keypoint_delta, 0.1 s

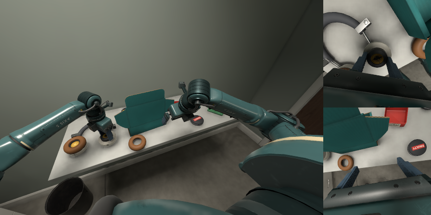R 64 348 372, -20 88 43, 90 0 43, 110. L -275 449 355, -1 100 1, 86 1 -50, 54. Base. Head -23 38. Camera 498, 0 61 79, 100 0 0

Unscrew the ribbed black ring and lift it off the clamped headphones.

R500500500 L498500499505500533502502470
